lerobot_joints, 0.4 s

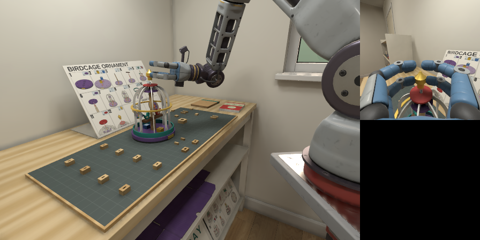R joints 69 42 114 97 96 -66, 712 -391 1052, 94 30 14, 31 -95 -1, 8, tips 19 -14 128, 18 10 127, -18 19 130, -18 -17 130. Torso joints 378. Base. Camera 641 311 1105, -4 -94 -33, -100 5 -2
{"j1.pos": 68.7, "j2.pos": 42.1, "j3.pos": 114.3, "j4.pos": 96.5, "j5.pos": 96.1, "j6.pos": -65.8, "grip.pos": 6, "thumb_x.pos": 18.7, "thumb_y.pos": -13.6, "thumb_z.pos": 127.5, "index_x.pos": 18.4, "index_y.pos": 10.3, "index_z.pos": 126.7, "middle_x.pos": -18.4, "middle_y.pos": 18.7, "middle_z.pos": 129.8, "ring_x.pos": -18.4, "ring_y.pos": -17.3, "ring_z.pos": 129.9, "t1.pos": 378.0, "forward.pos": 0.0, "left.pos": 0.0, "turn_left.pos": 0.0}

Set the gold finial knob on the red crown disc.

{"j1.pos": 68.7, "j2.pos": 43.1, "j3.pos": 114.2, "j4.pos": 96.4, "j5.pos": 96.2, "j6.pos": -66.6, "grip.pos": 6, "thumb_x.pos": 18.7, "thumb_y.pos": -13.7, "thumb_z.pos": 127.5, "index_x.pos": 18.4, "index_y.pos": 10.5, "index_z.pos": 126.9, "middle_x.pos": -18.4, "middle_y.pos": 9.0, "middle_z.pos": 125.3, "ring_x.pos": -18.4, "ring_y.pos": -8.1, "ring_z.pos": 126.0, "t1.pos": 378.0, "forward.pos": 0.0, "left.pos": -0.1, "turn_left.pos": 0.0}
